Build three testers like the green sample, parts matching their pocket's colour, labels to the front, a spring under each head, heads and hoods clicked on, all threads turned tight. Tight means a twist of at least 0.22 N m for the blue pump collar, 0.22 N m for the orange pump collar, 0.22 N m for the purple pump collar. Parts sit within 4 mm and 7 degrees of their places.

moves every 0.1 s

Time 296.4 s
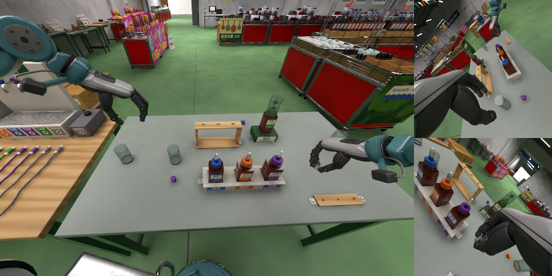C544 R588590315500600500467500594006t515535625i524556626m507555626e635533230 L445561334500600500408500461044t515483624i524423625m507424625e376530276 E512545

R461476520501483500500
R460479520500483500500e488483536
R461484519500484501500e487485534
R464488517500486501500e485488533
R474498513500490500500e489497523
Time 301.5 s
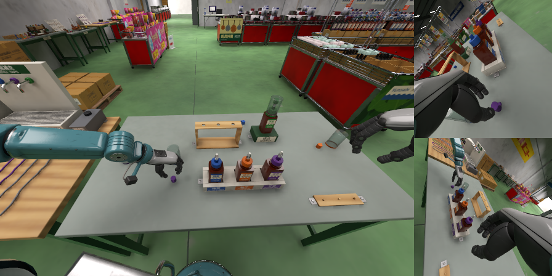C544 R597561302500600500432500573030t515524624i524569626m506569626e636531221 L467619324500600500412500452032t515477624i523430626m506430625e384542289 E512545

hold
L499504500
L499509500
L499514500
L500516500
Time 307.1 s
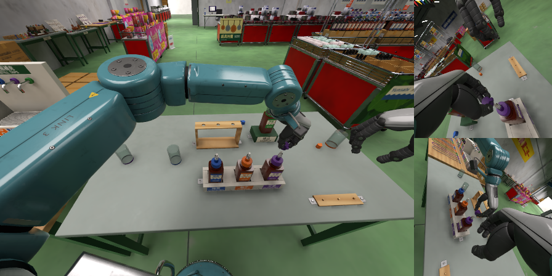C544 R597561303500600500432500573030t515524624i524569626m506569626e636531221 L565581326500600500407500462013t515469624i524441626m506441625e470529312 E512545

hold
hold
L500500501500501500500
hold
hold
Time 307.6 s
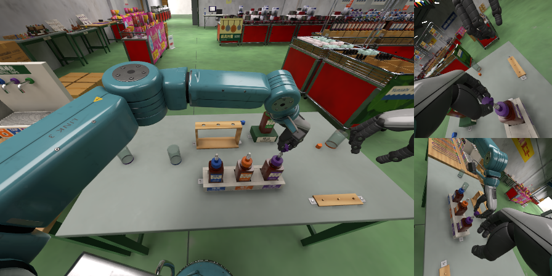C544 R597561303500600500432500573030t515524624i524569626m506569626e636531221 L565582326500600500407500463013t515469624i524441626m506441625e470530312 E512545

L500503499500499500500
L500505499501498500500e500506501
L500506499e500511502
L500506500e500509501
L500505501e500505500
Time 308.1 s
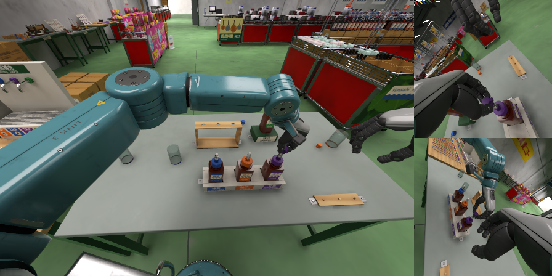C544 R597561302500600500432500573030t515524624i524569626m506569626e636531221 L565584326500600501408500461013t515469624i524441626m506441625e470533312 E512545

L500504500e500503500
Lt504479492i497514494m499508496
hold
hold
hold
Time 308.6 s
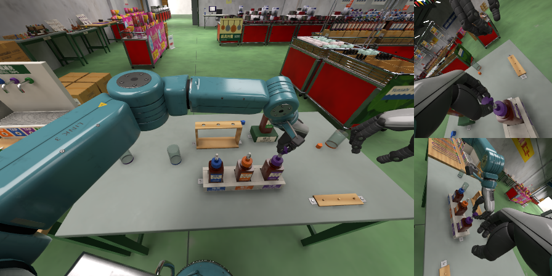C544 R597561303500600500432500573030t515524624i524569626m506569626e636531221 L565584326500600501408501461013t515469624i524442626m506441625e470534312 E512545

L500503500
L500505500
L499507500
L499508500t503479493m500507498
L500508501
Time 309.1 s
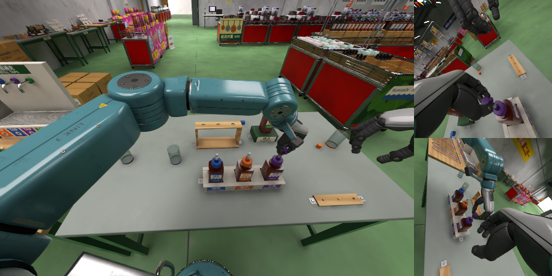C544 R597561303500600500432500573030t515524624i524569626m506569626e636531221 L565585326501600501408501461013t516469624i524442625m506441624e470534313 E512545

L500508501
hold
L499508500
hold
hold
L499504500
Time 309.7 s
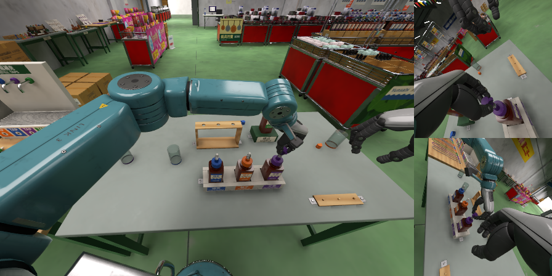C544 R597561303500600500432500573030t515524624i524569626m506569626e636531221 L566585326501600501408501461013t515469624i524442625m506442625e470535313 E512545

L499501500t502484495i498511496m500505498
R500500501 Lt501495499i499504499m500502499
Lt500501500i500499500m500499500
L500502500t500501500i500499500m500499500
Lt500501500i500498500m500498500
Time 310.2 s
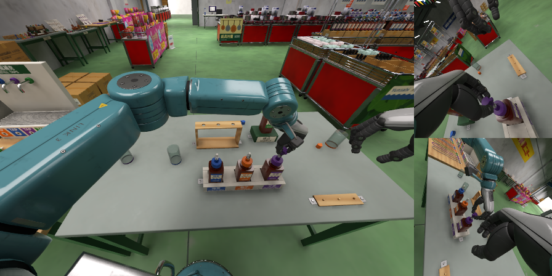C544 R597561303500600500432500573030t515524624i524569626m506569626e636531221 L565585326500600501408501461016t515471624i524440626m506440625e470534312 E512545

Lt500502500i500498500m500498500
Lt500505500i500493500m500493500
Lt500507500i500491499m500490500
Lt500504500i500493500m500493500
Lt500501500
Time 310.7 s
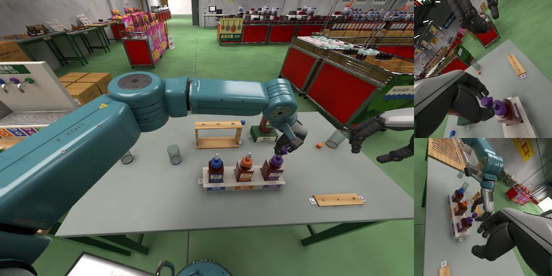C544 R597561303500600500432500573030t515524624i524569626m506569626e636531221 L565586326500600501408500461031t515477624i524431625m506431625e470535312 E512545

L500499500t500498500
L500496500m501500500
L500492500499500500500t500499500
L500489501
L500487500
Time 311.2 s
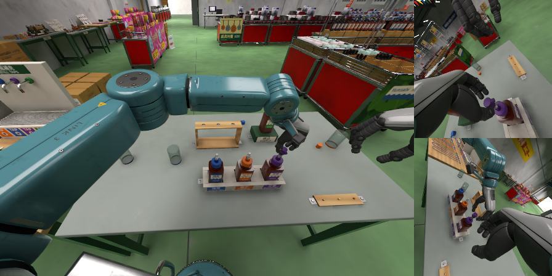C544 R597561303500600500432500573030t515524624i524569626m506569626e636531221 L565583326500600500408500461030t515476624i524430626m507430625e470533312 E512545

L500489500
L500491500
L500495500
hold
hold
L500500500t504498500i500496500
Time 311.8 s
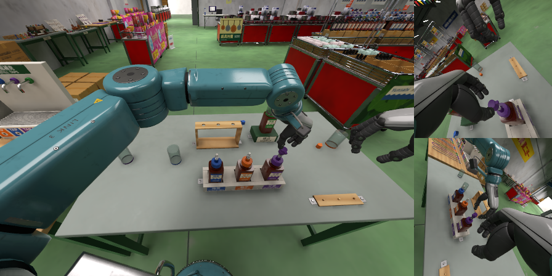C544 R597561303500600500432500573030t515524624i524569626m506569626e636531221 L565579326500600500408500461030t515476624i524430626m507430625e470532312 E512545

Lt528485497i501478500m500486504
Lt547465485i502454492m500459502
Lt546447469i502437475m499440493
Lt521440457i501452474m497434475
Lt493450462i500476483
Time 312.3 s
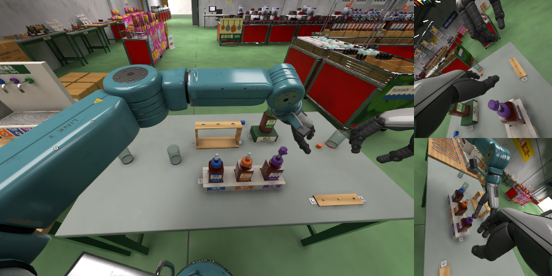C544 R597561303500600500432500573030t515524624i524569626m506569626e636531221 L565579326500600500408500461042t571425597i526367607m506369621e470531312 E512545

Lt490473477i500491491
Lt494491492i500499499m500495495
Lt500500501i499515509m500509506
Lt502503503i497540513m500533515
Lt502504504i497550505m500555510
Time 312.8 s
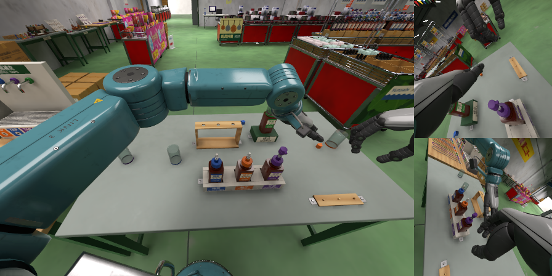C544 R597561303500600500432500573030t515524624i524569626m506569626e636531221 L565579326500600500408500461015t561400577i525378611m504362614e470532312 E512545

Li498541495m500551500
Lt503503501i499520494
Li500508496m500512495
Lt501501501i500503498m500506496
hold
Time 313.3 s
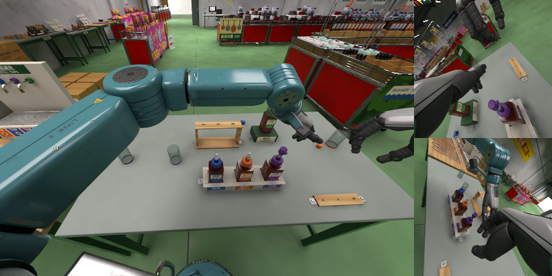C544 R597561303500600500432500573030t515524624i524569626m506569626e636531221 L565579326500600500408500461000t564404579i523419605m504414612e470532312 E512545

L499501500i500514492m501516491
L498503499501500500500
L497505499503500500500i499512492m500514492
L497507499504500500500i499510491m500512490
L496507498504500500500i500509491m500510490
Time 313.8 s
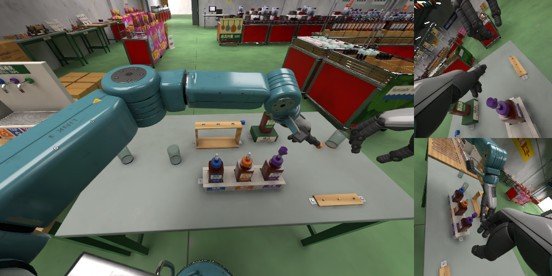C544 R597561303500600500432500573030t515524624i524569626m506569626e636531221 L564581326500600504408501462000t564404580i522435595m505433601e469532313 E512545

L496508498504500500500i500508490m500509489
L496507499504500500500i500506490m500507489
L496508498504500500500i500506490m500507489
L496508498504500500500i500506489m500507488
L496507498505500500500i500506489m500506488e496497501
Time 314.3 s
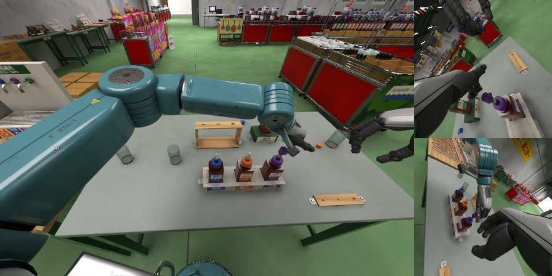C544 R597561303500600500432500573030t515524624i524569626m506569626e636531221 L562585325500599511408504462000t564404580i522447578m505446582e467532313 E512545

L496507499505500500500i501500500m500500499e496498501
L496507499504500500500i500500499m500500499e497500501
L496508498503500500500t499500500i500500499m500500499e497501501
L497507498503500500500i499500499m500500498
L498504499502500500500t498499499i500500498m500500498
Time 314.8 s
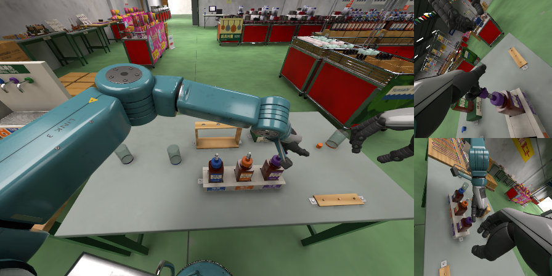C544 R597561303500600500432500573030t515524624i524569626m506569626e636530221 L560588324500598519408508462000t563404580i523449573m505449576e465532314 E512545

L499502500501500500500t497498499i500500498m500500498
Lt496498499m500501497
Lt496498499i500500498
Lt504502501i500502499m500502498
L500501500m500502499
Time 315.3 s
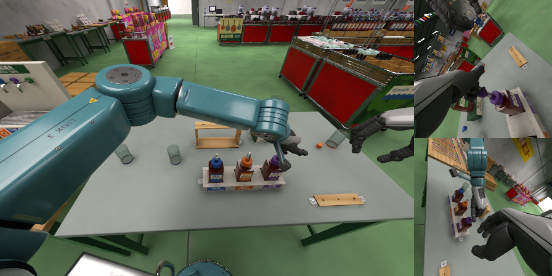C544 R597561303500600500432500573030t515524624i524569626m506569626e636530221 L560589324500598520408508462000t560402579i523449571m505449573e465532314 E512545

L500504500
L499507500
L499507500
L500506500
L499508500
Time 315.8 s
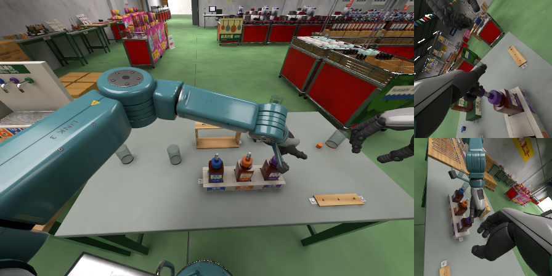C544 R597561303500600500432500573030t515524624i524569626m506569626e636531221 L560591324501598520408509462000t565404580i523451570m505451573e465534314 E512545

L499510500
L499512500
L498513500m500500501
L498515500
Lm500500502
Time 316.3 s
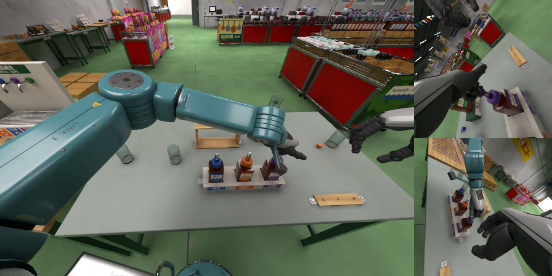C544 R597561303500600500432500573030t515524624i524569626m506569626e636531221 L560592325502598521408510462000t565404580i523451570m505451572e465535315 E512545

hold
hold
L499506500i499501500
L499500500
L500494500
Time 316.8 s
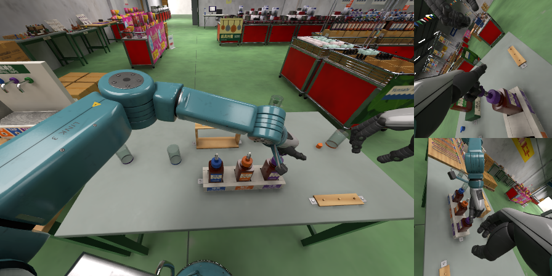C544 R597561303500600500432500573030t515524624i524569626m506569626e636530221 L559592324501598520408509462000t565404580i522451570m505451573e464535314 E512545

L500488501
L500484501496500501500
L500483501492500500500i501499500m500500499
L500482502490500500500
L499483502490500500500e498493500
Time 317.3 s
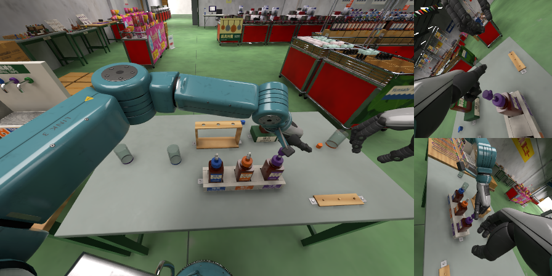C544 R597561303500600500432500573030t515524624i524569626m506569626e636530221 L559583324500600508408504461000t565404580i523451570m505451573e464531314 E512545

L499485501491500500500e499492499
L500488501493500500500e500495499
Le501500500
L500499500
hold
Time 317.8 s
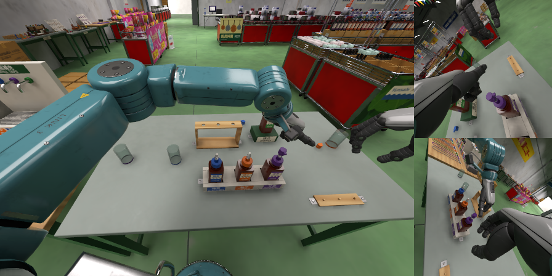C544 R597561302500600500432500573030t515524624i524569626m506569626e636530221 L559579324500600500408500461000t565404580i523451570m505451573e464530314 E512545

hold
Li500501501
Lt507509505i499504512m500501504
Lt511537523i498498536m500500520
Lt495568539i499473551m500481542
